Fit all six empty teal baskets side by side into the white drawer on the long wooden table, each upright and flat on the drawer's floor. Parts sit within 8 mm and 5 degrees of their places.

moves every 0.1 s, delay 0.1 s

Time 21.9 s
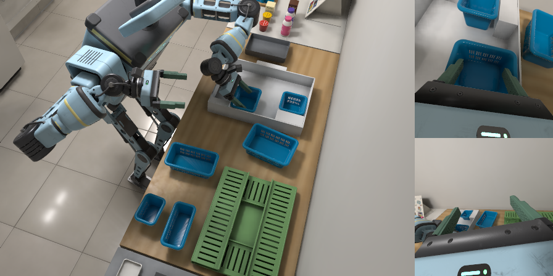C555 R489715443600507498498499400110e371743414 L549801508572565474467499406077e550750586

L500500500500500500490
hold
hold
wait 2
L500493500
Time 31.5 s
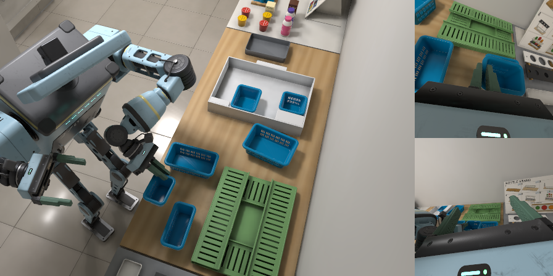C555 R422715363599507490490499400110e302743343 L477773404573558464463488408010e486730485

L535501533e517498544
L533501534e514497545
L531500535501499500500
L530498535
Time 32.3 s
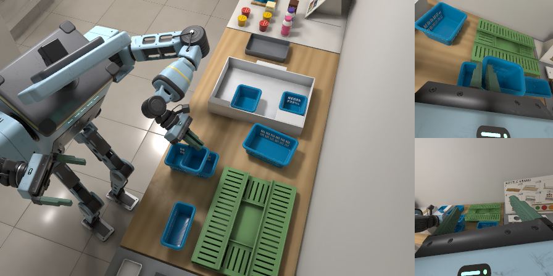C555 R422715363599507490490499400110e302743343 L504774435574558465465489407010e494732526

L524500542e494508554
L522500543e490509553
L521500544500499500500e486508552
L520500544
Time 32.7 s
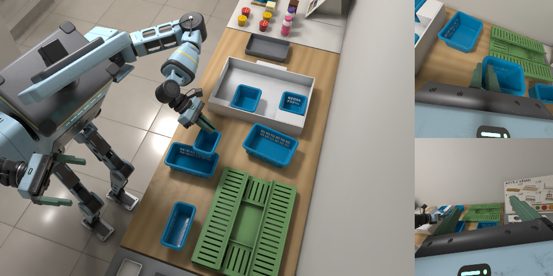C555 R422715363599507490490499400110e302743343 L514774453574558466465489407010e490735550

L518500545
L517500546
L516500548500499500500
L514500549
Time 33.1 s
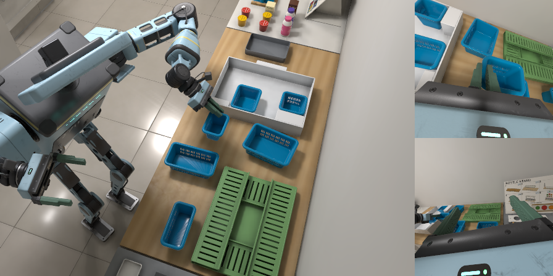C555 R422715363599507490490499400110e302743343 L522773473574558466466489407010e479742571

L513500550
L512500551
L511500552
L509500553500499500500e455520531
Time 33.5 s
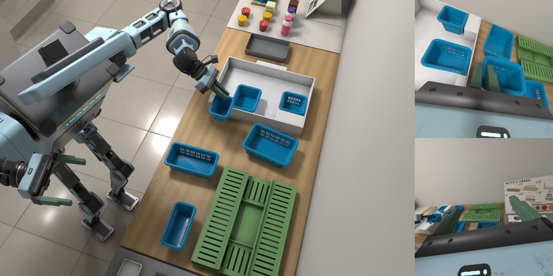C555 R422715363599507490490499400110e302743343 L527773495575558467466490406010e461750589

L508500553e456523526
L506500553e456521522
L505502553e457517518
L504509545500499499500
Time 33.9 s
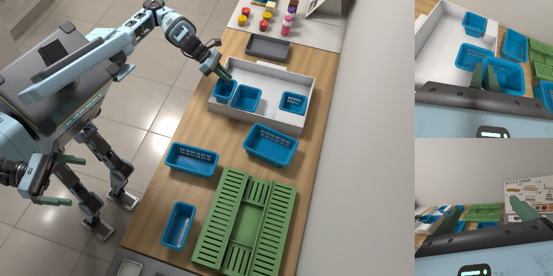C555 R422715363599507490490499400110e302743343 L530774518575558467467490406010e442759598

L502514534
L501515520
L501512509
L500507502
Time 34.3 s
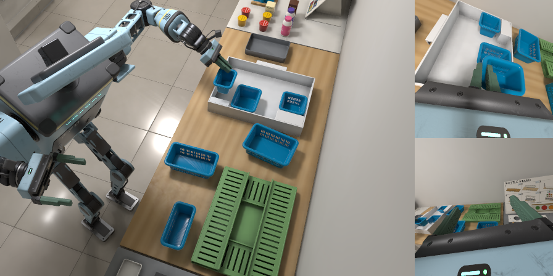C555 R422715363599507490490499400110e302743343 L531779531576557468468490406010e433761601

hold
hold
hold
L501508500
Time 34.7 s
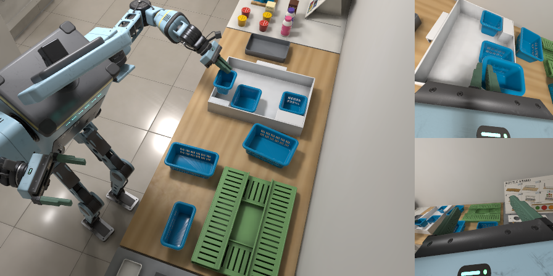C555 R422715363599507490490499400110e302743343 L531780531576557468468490406010e433761601

L501517500500500501500
L502522500e499505500
L502523500
L501522501
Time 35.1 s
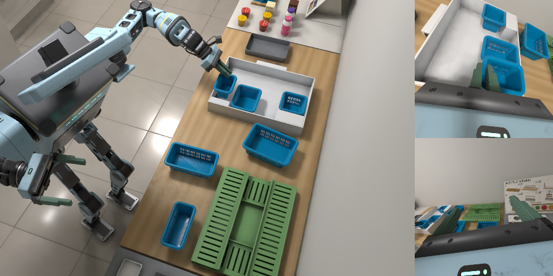C555 R422715363599507490490499400110e302743343 L532788531575557468468490406010e433762601

L499519501
L499515500
L500511500
L500509500
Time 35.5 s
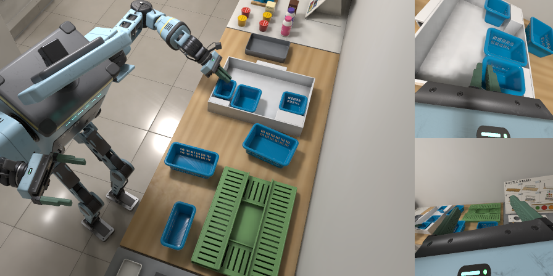C555 R422715363599507490490499400110e302743343 L532795532575557468468490406010e433763601

L500506500500500500512
L500503500
L500501500
hold
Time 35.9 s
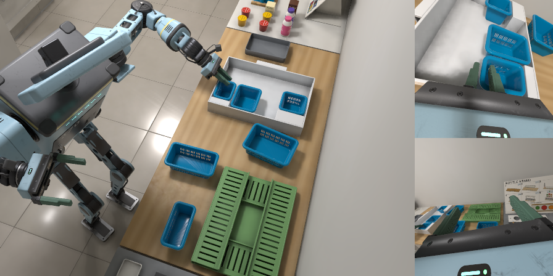C555 R422715363599507490490499400110e302743343 L532797532575557468468490406022e433763601

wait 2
L500493500
L501486499
L503477492500501500500
L507471484500501500537
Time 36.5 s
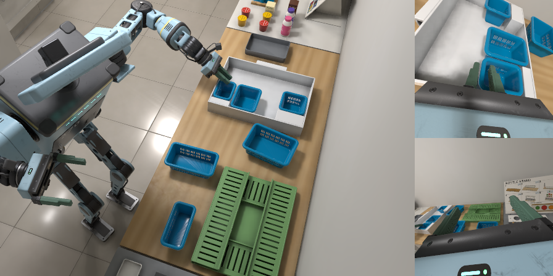C555 R422715363599507490490499400110e302743343 L532793531575557468468490406022e434762601

L513476472501502501500
L518485462502502501500
L521493456503503501500
L522498453503503501500
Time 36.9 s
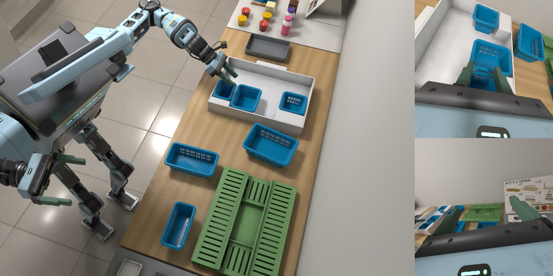C555 R422715363599507490490499401110e302743343 L538784518574559467465491407058e452755594

L523501452502503501500
L523501453502503500500
L522501453502503500500
Re500501500 L522500452502503501500e538480460
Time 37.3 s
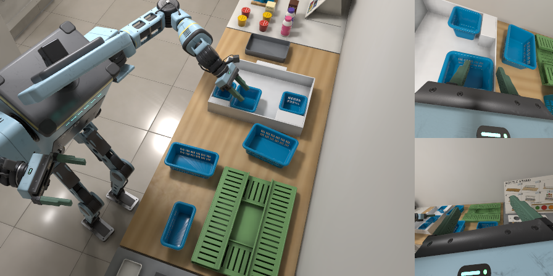C555 R422715363599507490490499401110e302743343 L549784494571561465460494409059e471747580

L522500452502503501500
L522498452503503500500
L521501452503503501500
L522501453502503501500e524488451
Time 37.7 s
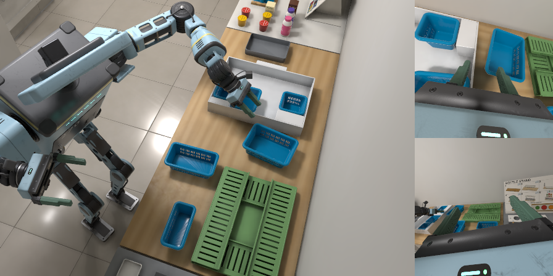C555 R422715363599507490490499401110e302743343 L558784476569563464456497410059e486740561

L522501454502502501500
L521503455502502500500
L517511462501503500500
L513518473501502500500
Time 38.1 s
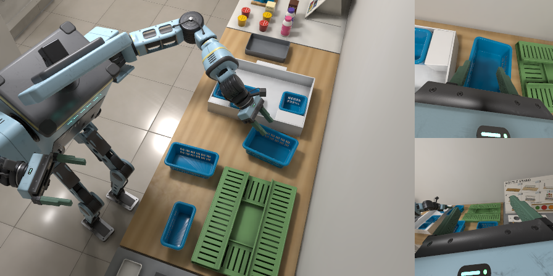C555 R422715363599507490490499401110e302743343 L567786456566566464453499412059e493738540

L507517486
L503512494
hold
L500502500
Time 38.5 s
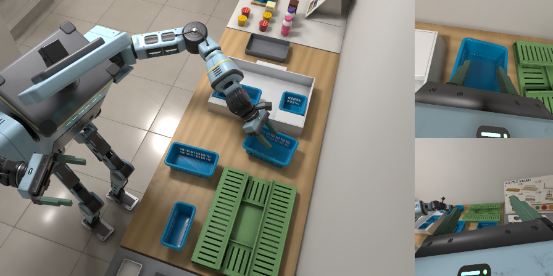C555 R422715363599507490490499400110e302743343 L570792450566566464452499412059e495741535

hold
hold
L500502501
L500505502500500501500
L500510501
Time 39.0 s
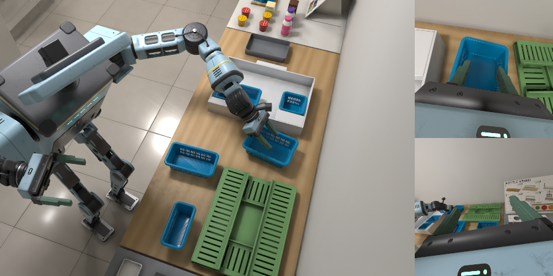C555 R422715363599507490490499400110e302743343 L570793450566566464452499412059e495741535

L500514501e501502497
L500517500
L500516500500500500506
L500513500
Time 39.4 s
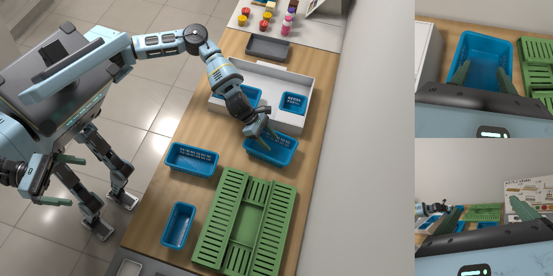C555 R422715363599507490490499400110e302743343 L570799450565566464452499412059e495743534

L500507500500500500528
hold
hold
hold
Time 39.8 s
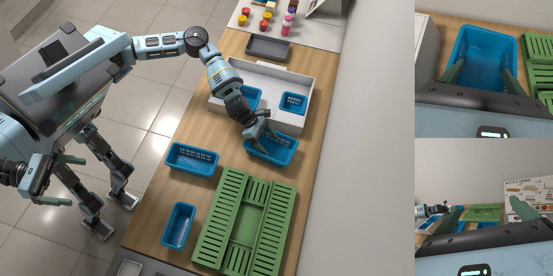C555 R422715363599507490490499400110e302743343 L570802450565567464452499412088e495744534

L500500500
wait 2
L500493500
L500484500
L500470500
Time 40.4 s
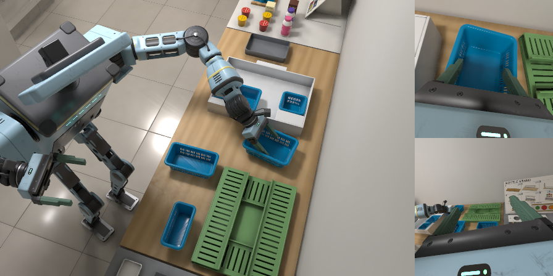C555 R422715363599507490490499400110e302743343 L570799450565567463452499412088e495743534

L500459501
L499455508e495480511
L497459516e493481518
L495471530500499500500e491488529
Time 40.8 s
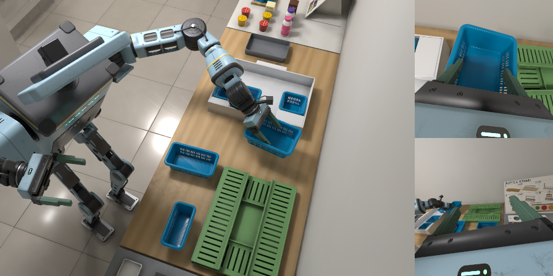C555 R422715363599507490490499400110e302743343 L569780453565566463452499412088e493735539

L492487543500498500500
L491491551499497500500
L490500554500497501500
L490500555500497500500
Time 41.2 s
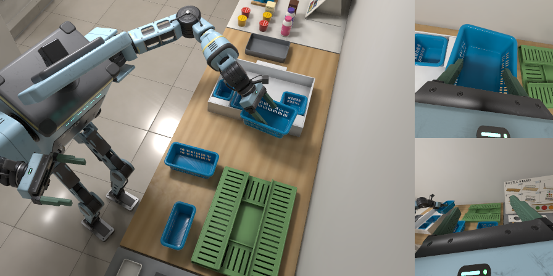C555 R422715363599507490490499400110e302743343 L565777475566566466456499410088e487737558

L489500555500497500500
L489500555500497500500
L490501555
L490501555500498500500
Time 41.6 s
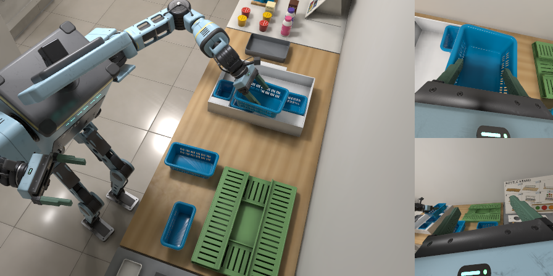C555 R422715363599507490490499400110e302743343 L561777499568566468459499409088e475743576

L490500555501497500500
L489500555501497500500
L490500554500497500500
L490500554500497500500e467521521
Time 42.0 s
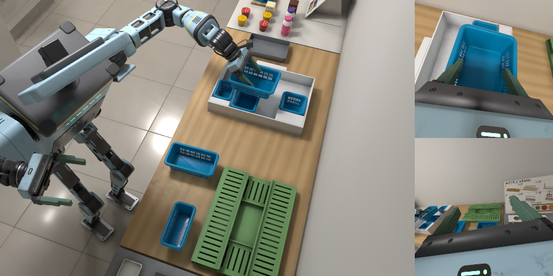C555 R422715363599507490490499400110e302743343 L556777523570566472463500407088e461751589

L490502553500497501500e469523518
L492508544
L494514534500498500500
L496515520
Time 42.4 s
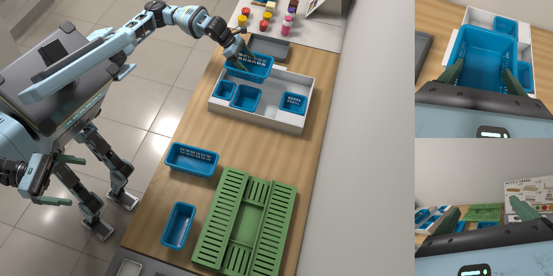C555 R422715363599507490490499400110e302743343 L552780542570566474466499406088e449759595

L498512509
L500507502
hold
hold
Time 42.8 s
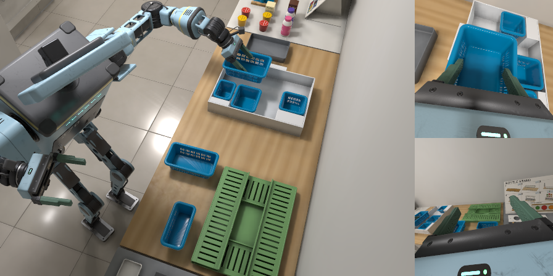C555 R422715363599507490490499400110e302743343 L552784545570566475467499406088e447760596

hold
L500508500
L500516500
L500522501
L500523501500499500500
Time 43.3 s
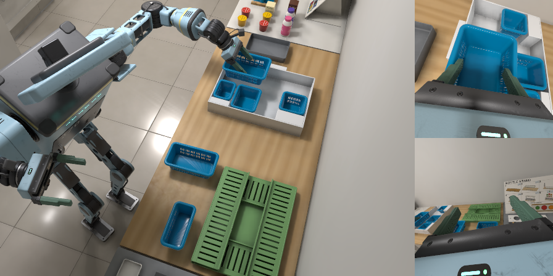C555 R422715363599507490490499400110e302743343 L552788545570566475467499406088e446760597

L499522501
L499518500e499503500
L499515500e499504500
L500511500
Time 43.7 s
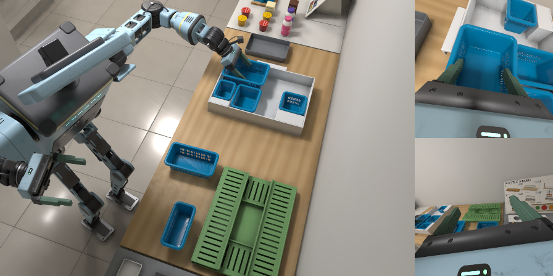C555 R422715363599507490490499400110e302743343 L552797545571566475467499405088e446761597

L500508500
L500506500
hold
hold
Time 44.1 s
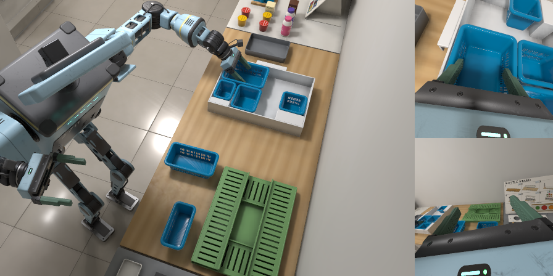C555 R422715363599507490490499400110e302743343 L552800545571566475467499405087e446761597

L500501500500500500490
L500501500500500500490
L500500500500500500490
L500500500500500500490
